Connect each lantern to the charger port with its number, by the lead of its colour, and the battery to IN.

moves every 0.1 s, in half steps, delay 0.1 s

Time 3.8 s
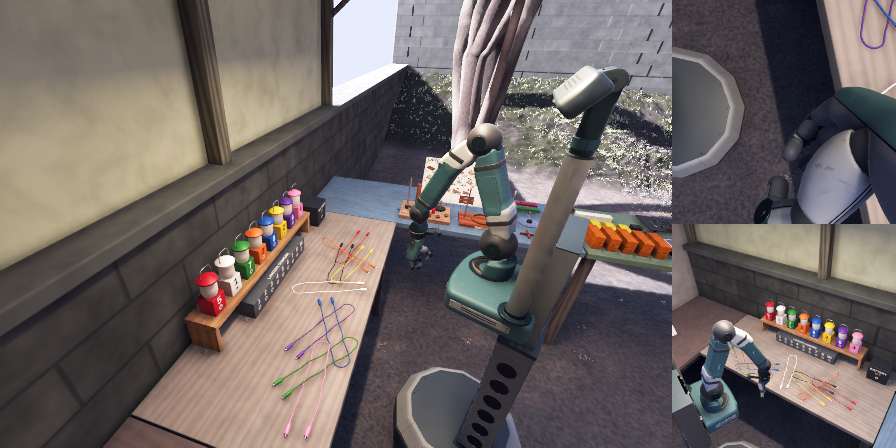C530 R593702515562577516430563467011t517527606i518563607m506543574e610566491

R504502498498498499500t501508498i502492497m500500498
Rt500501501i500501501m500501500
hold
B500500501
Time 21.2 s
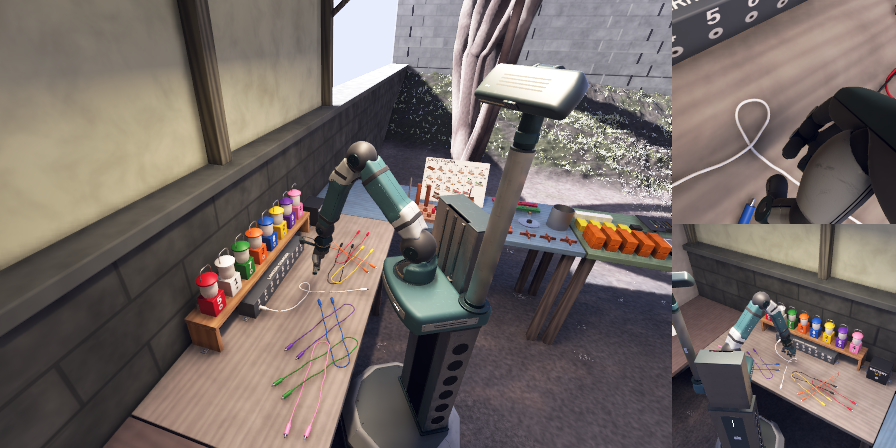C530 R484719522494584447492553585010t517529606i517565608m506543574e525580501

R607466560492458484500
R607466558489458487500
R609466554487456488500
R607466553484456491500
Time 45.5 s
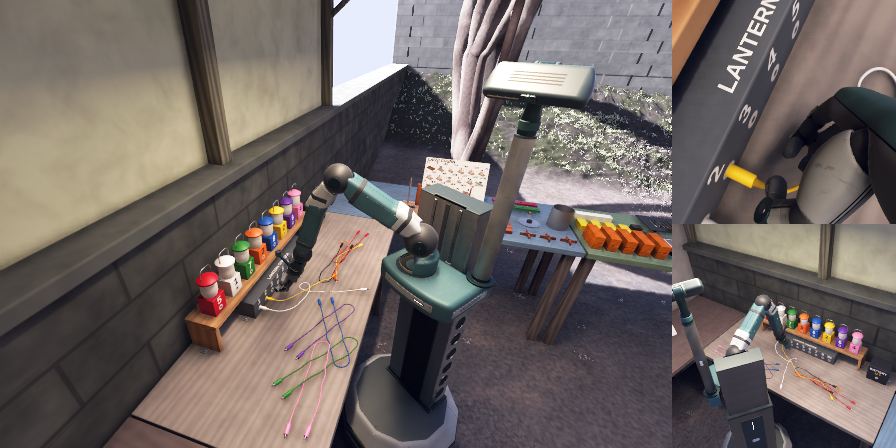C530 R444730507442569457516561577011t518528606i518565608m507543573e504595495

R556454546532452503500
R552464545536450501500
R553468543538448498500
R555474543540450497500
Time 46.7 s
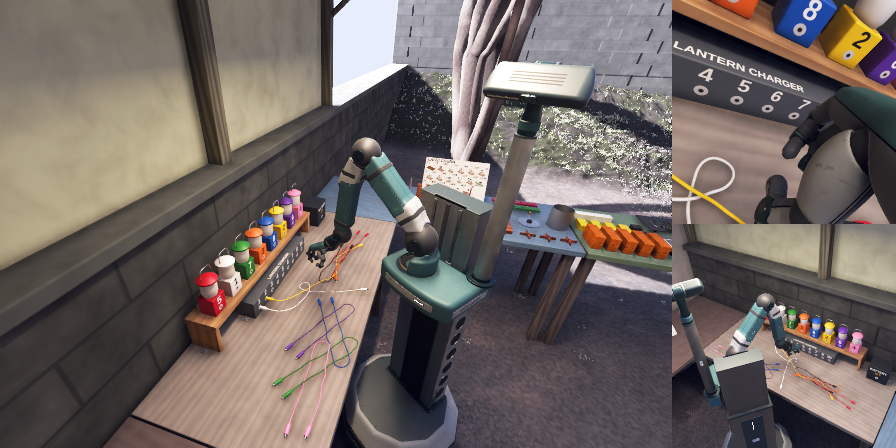C530 R481718535490599499426493567011t517529606i518565608m507544574e524582508

R557514534550456479500
R557520534551458478500
R557524534550460475500
R558532532550462472500
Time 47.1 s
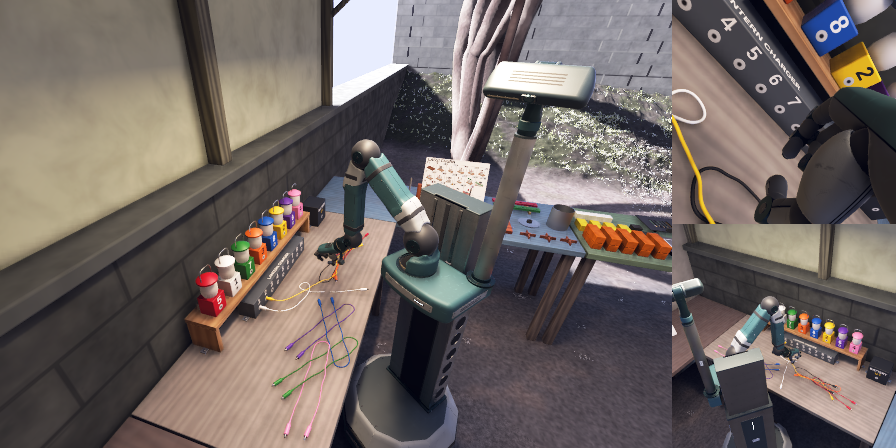C530 R493722543501594534408487537011t517529606i518565608m507544574e524587515

R557538531551464470500
R550548526546468474500
R542554521536476477500
R525548513522486486500
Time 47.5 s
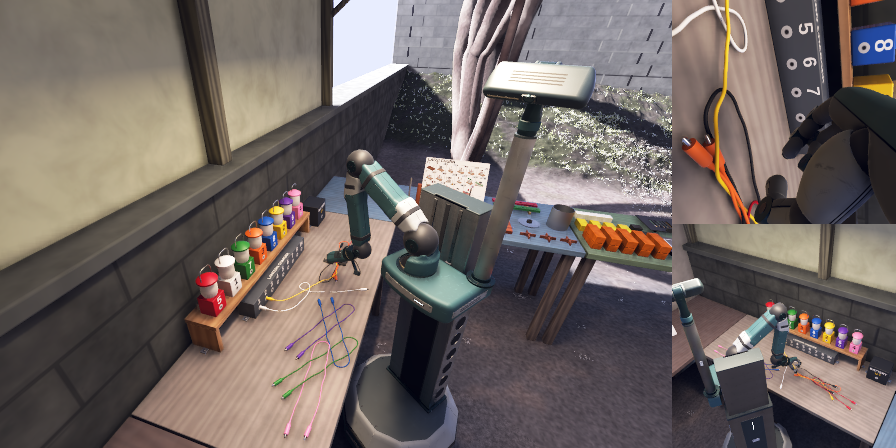C530 R504731550506577563401498512011t517529606i518565608m507544574e520601526

R511536505
R503520502
R500508500500500500500
R500500500
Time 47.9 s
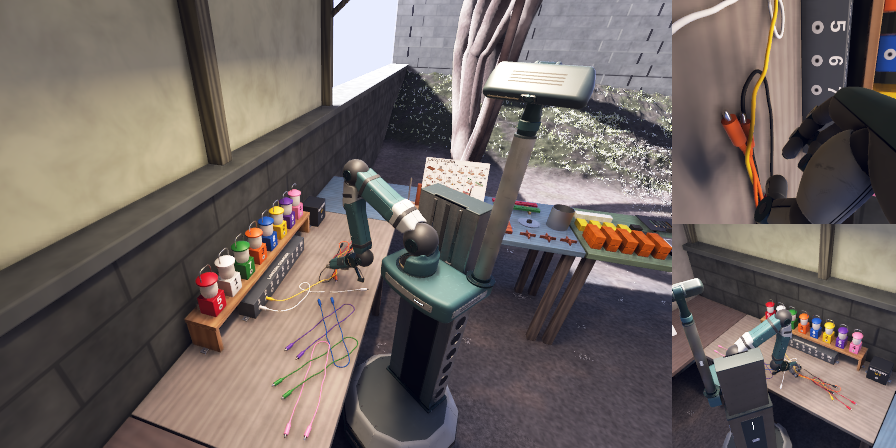C530 R505736551506574567400500509011t517529606i518565608m507544574e518608530

hold
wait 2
R494502495492504501500t500502499i500498499
R483506490482508504500t501509496i502491496m500500498
R468510479467516508500t500503499i500496499m499500500
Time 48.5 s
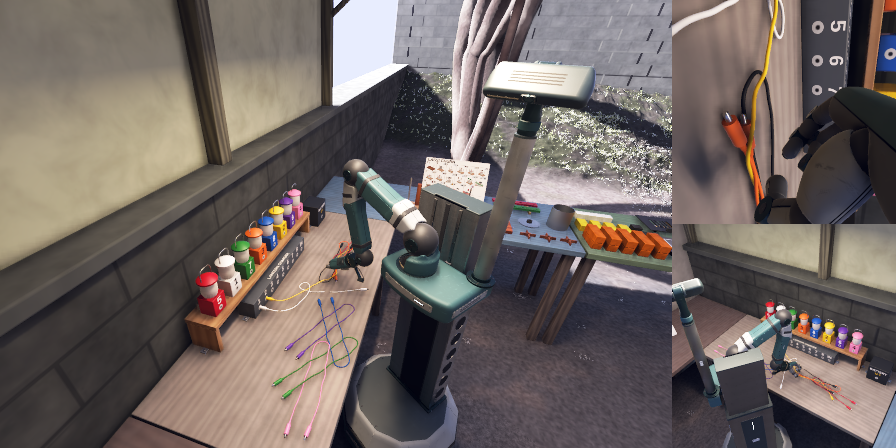C530 R504736550507577563401499511009t517530606i518564607m507544574e518606528

R455516470453524510500t501510496i502491496m500500498
R455524470453528510500t500499501i500500501m500500501
R463532473461524506500t501505498i501494498m500500499
R477532484476514502500t500495503i499505503m500500502
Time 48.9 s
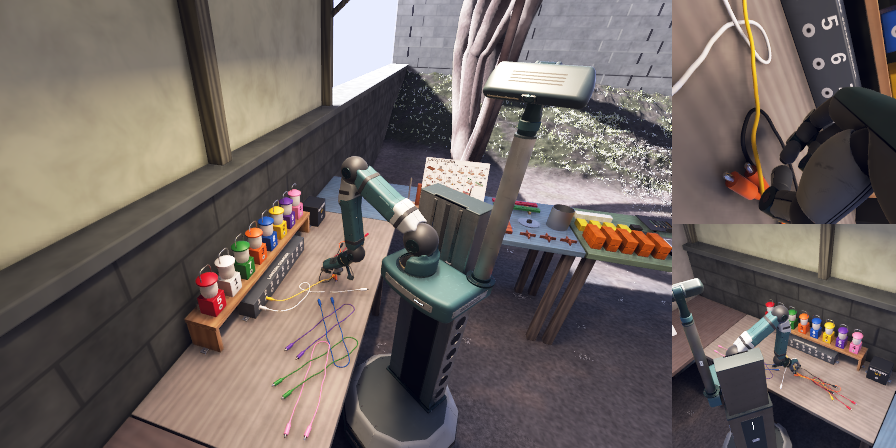C530 R496741544509593536404499529000t518537604i519557605m506544573e515604523

R489528492
R498518496t499495503
R500510497
hold
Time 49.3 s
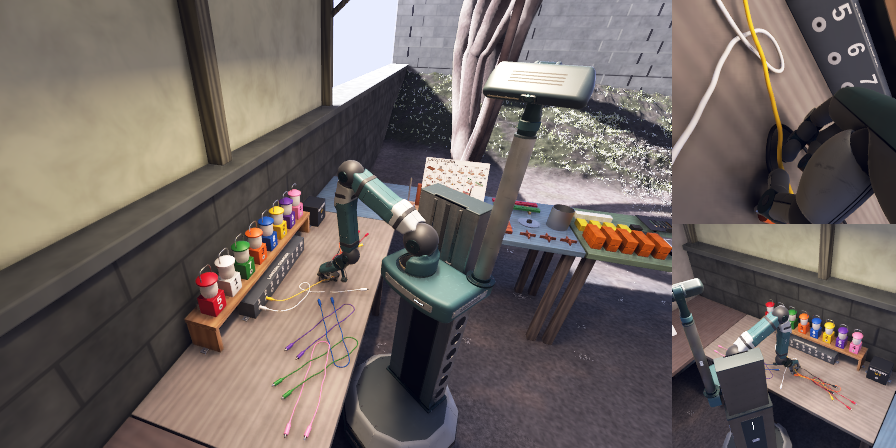C530 R494746542510595529405500532005t518533606i518561607m506544574e513607524

hold
hold
Rt500505500i500495500
hold
hold
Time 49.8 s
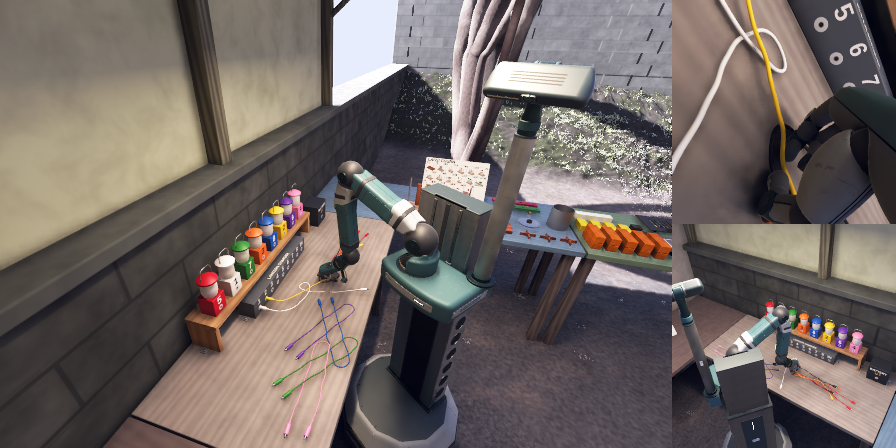C530 R494747542510595529405500532001t518535607i518558608m506544574e513607524

Ri501495500
Ri501495500
Rt500496500
Ri500495499
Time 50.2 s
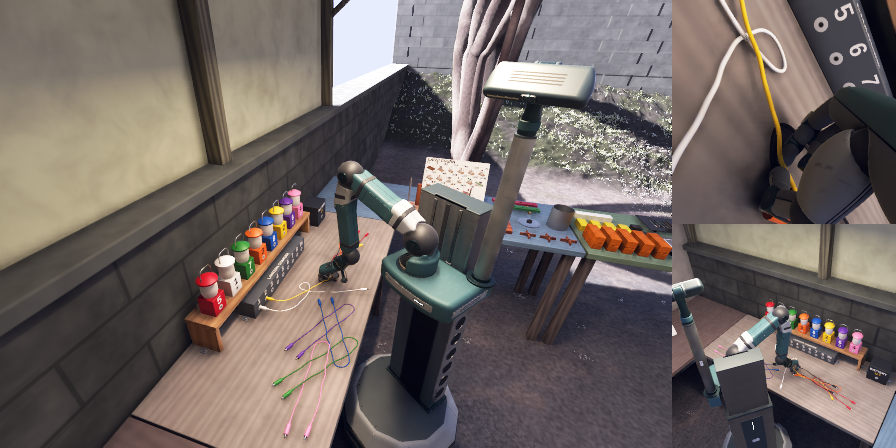C530 R494747542510595529405500532000t518536607i519554608m506544574e513607524

Ri500495499
hold
hold
Rt500504499
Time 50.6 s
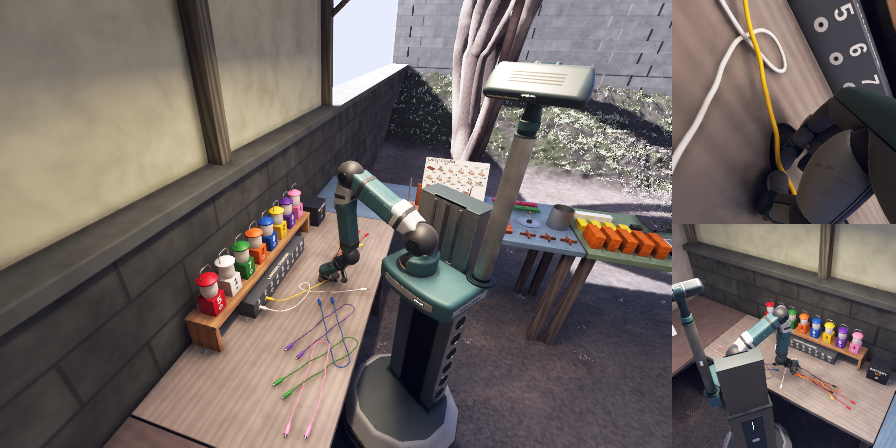C530 R494747542510595529405500532000t518533607i519550608m506544574e513607524

Rt500506498i501496498m500500497
Rt500508497i501495497
Ri501494496m500500497
Rt501507497m500500497
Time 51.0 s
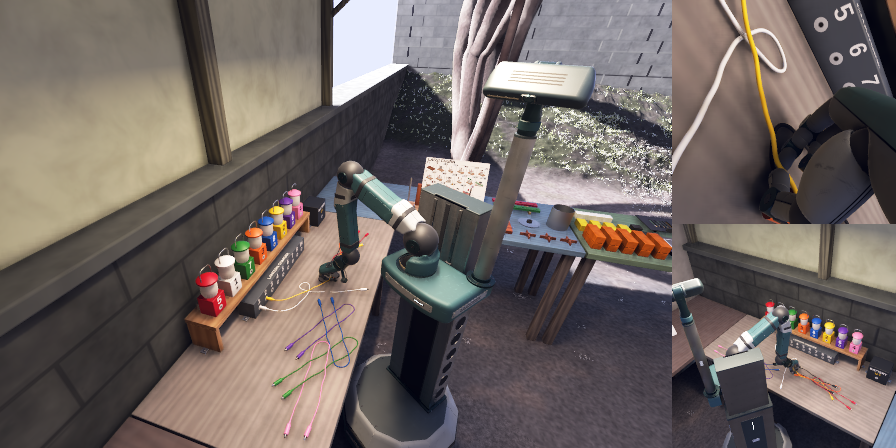C530 R494747542510595529405500532000t518535606i519550607m507544571e513607524

Rm500500497
R500498500m500500497
R501496498m500500497
R505492496m500500497
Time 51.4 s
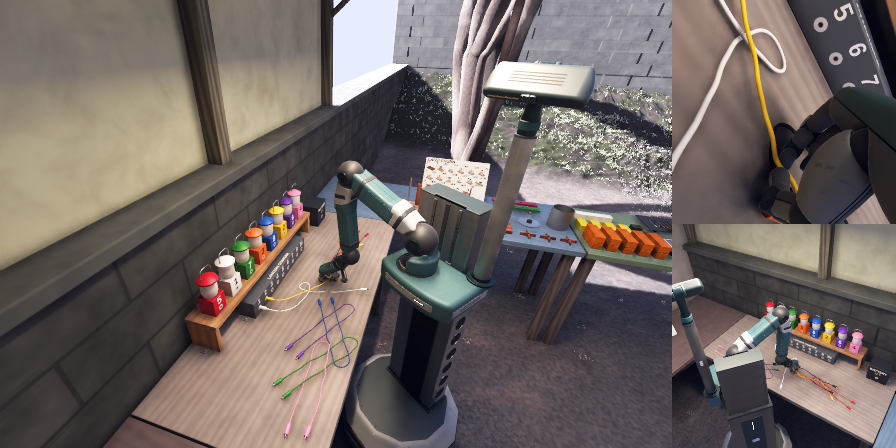C530 R494746542510595529405500532000t518536606i519550607m507544568e513607524

R510486493m500500497
R519482487503496500500m500500497
R530482480507494497500m500500497
R535490476510492497500m500501498
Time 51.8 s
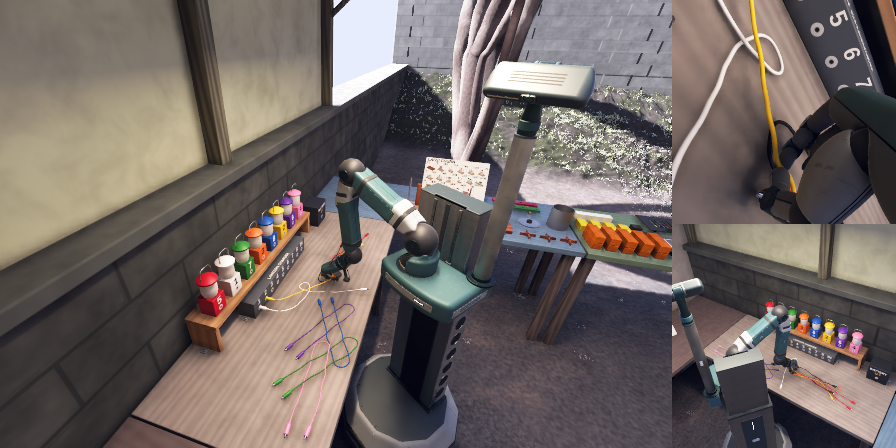C530 R498743539510594532405500530000t518536606i519550607m507544564e514604523

R538502475510490497500
R538512475510492497500m500501499
R536518477507494497500
R530520482504496498500
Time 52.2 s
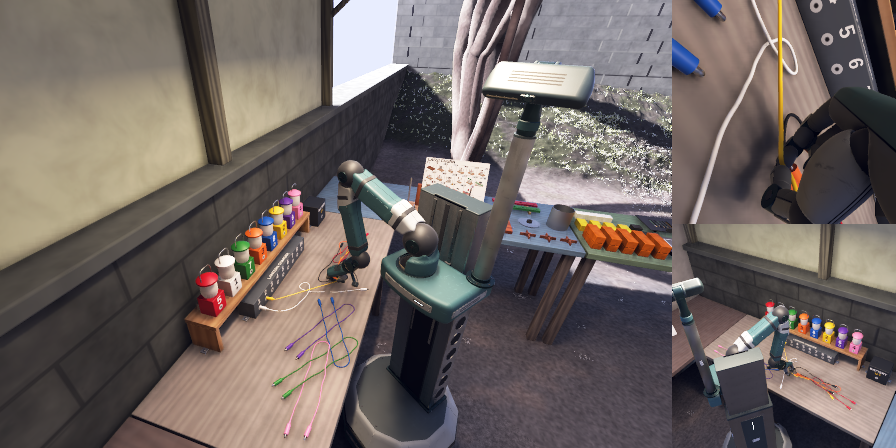C530 R504744535510592539403500524000t519539605i519553607m507545563e513608525

R522518486
R515512489
hold
hold
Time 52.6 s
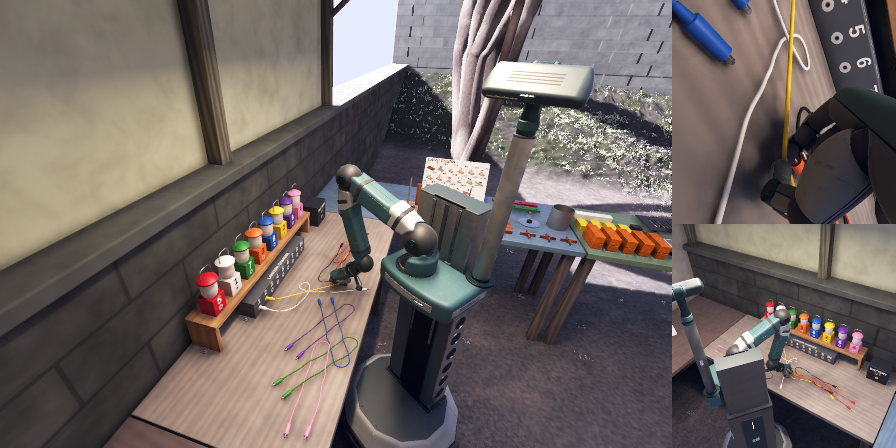C530 R507746534510591540403500524000t520541604i519555607m507545562e512611526

hold
Rt498500500i501491497m500500501
Rt498495501i500498499m500499505
Rt497490503i499506501m500498510
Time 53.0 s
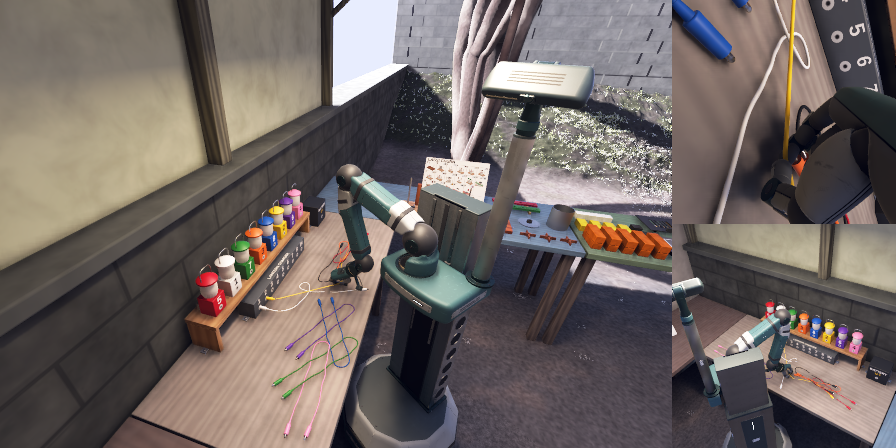C530 R507746534511591540403501524000t520541604i519555607m507545564e513611527

Rt498488504i499510501m500500507
Rm500500503
R494500495t500496500m499500502
R498500496m499499504
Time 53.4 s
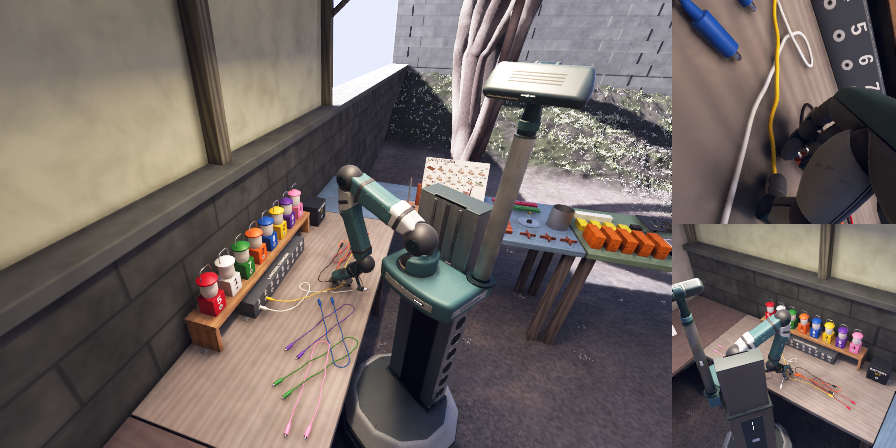C530 R508746533510591539403500524010t518529607i518564608m507544571e512612526

hold
R500500500m500500502
R502500504
R507502507500502500500
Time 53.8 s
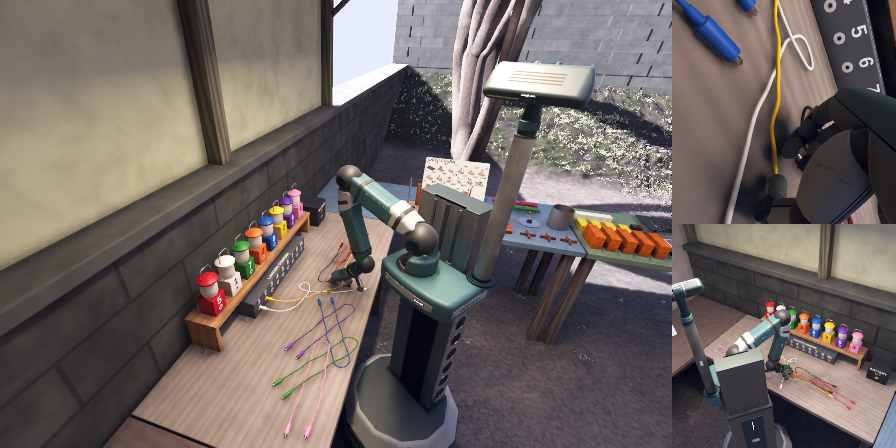C530 R508746533510591539403500524010t518529606i518565608m506543574e512612526

R513504512502504501500
R519506521503508500500
R526506536503510500500
R520492544506508499500
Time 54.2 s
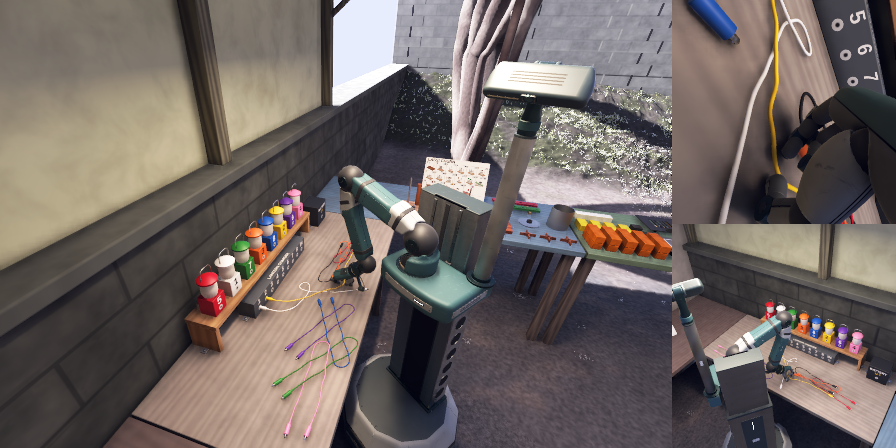C530 R511747537512591540404500529010t518529606i518565608m506543574e515614530

R503466547508502499500
R483452544515492496500
R467454535525478493500
R464466526527474493500
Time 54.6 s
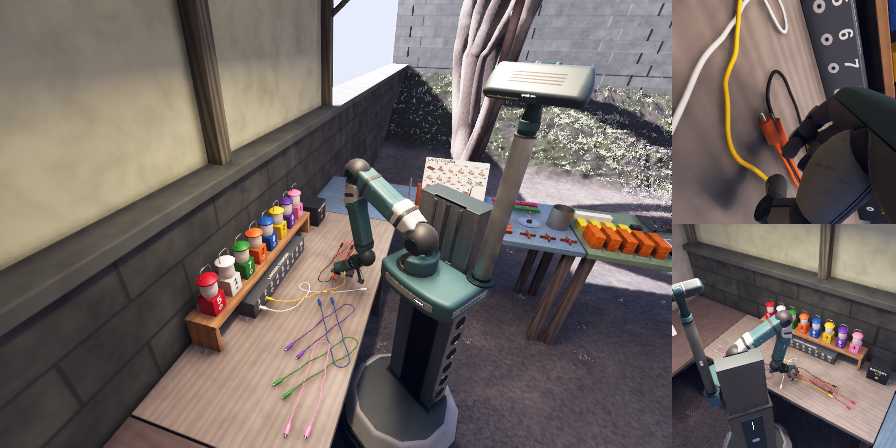C530 R509739547512585551403499523010t518529606i518565608m506543574e520606530

R473480517521480495500
R486490509512490497500
R495496504506496499500
hold
